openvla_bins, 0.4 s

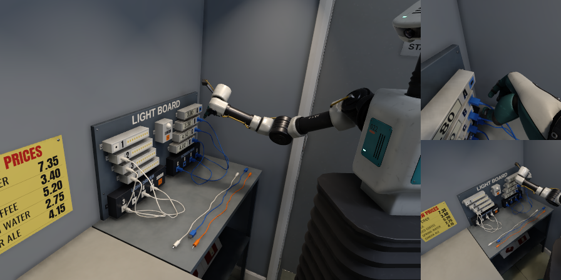R -16 -129 1416, -54 62 57, 48 -33 81, 12, tips 14 27 124, 15 67 125, 7 43 74, -10 40 66, -22 40 58. Base. Camera 701, 6 -92 -38

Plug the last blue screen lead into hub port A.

141 123 118 135 129 111 35 129 127 128 128 128 128 128 128 128 128 128 128 129 128 129 128 128 128
